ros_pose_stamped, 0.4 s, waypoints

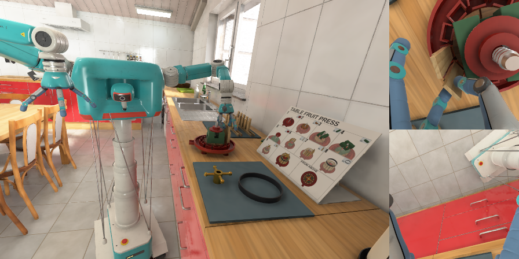R 372 -240 245, 1 0 -100, -13 99 0, 126, tips 0 -95 108, 95 0 109, 0 95 109, -93 0 110. L 374 476 126, 15 4 -99, 2 -100 -3, 6, tips 0 8 123, 76 0 121, 0 -11 123, -75 0 122. Base. Camera 1104 -155 416, -81 48 -32, 49 87 8
right_pose: {position: {x: 0.3722, y: -0.2404, z: 0.2454}, orientation: {x: -0.063, y: 0.998, z: 0.000, w: 0.003}}
right_gripper: {position: 0.1261}
right_thumb: {thumb_x: 0.0000, thumb_y: -0.0946, thumb_z: 0.1077}
right_index: {index_x: 0.0949, index_y: 0.0000, index_z: 0.1088}
right_middle: {middle_x: 0.0000, middle_y: 0.0951, middle_z: 0.1086}
right_ring: {ring_x: -0.0928, ring_y: 0.0000, ring_z: 0.1101}
left_pose: {position: {x: 0.3741, y: 0.4757, z: 0.1260}, orientation: {x: -0.997, y: -0.010, z: -0.074, w: 0.018}}
left_gripper: {position: 0.0065}
left_thumb: {thumb_x: 0.0000, thumb_y: 0.0084, thumb_z: 0.1232}
left_index: {index_x: 0.0756, index_y: 0.0000, index_z: 0.1215}
left_middle: {middle_x: 0.0000, middle_y: -0.0115, middle_z: 0.1232}
left_ring: {ring_x: -0.0752, ring_y: 0.0000, ring_z: 0.1220}
base: {forward: 0.0000, left: 0.0000, turn_left: 0.000}

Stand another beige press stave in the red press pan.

right_pose: {position: {x: 0.3727, y: -0.2397, z: 0.2451}, orientation: {x: -0.063, y: 0.998, z: -0.001, w: 0.008}}
right_thumb: {thumb_x: 0.0000, thumb_y: -0.0947, thumb_z: 0.1077}
right_index: {index_x: 0.0952, index_y: 0.0000, index_z: 0.1085}
right_middle: {middle_x: 0.0000, middle_y: 0.0948, middle_z: 0.1089}
right_ring: {ring_x: -0.0948, ring_y: 0.0000, ring_z: 0.1082}
left_pose: {position: {x: 0.3741, y: 0.4757, z: 0.1560}, orientation: {x: -0.997, y: -0.011, z: -0.074, w: 0.018}}
left_gripper: {position: 0.0275}
left_thumb: {thumb_x: 0.0000, thumb_y: 0.0202, thumb_z: 0.1229}
left_index: {index_x: 0.0881, index_y: 0.0000, index_z: 0.1153}
left_middle: {middle_x: 0.0000, middle_y: -0.0202, middle_z: 0.1235}
left_ring: {ring_x: -0.0897, ring_y: 0.0000, ring_z: 0.1138}
base: {forward: 0.0001, left: 0.0000, turn_left: -0.001}
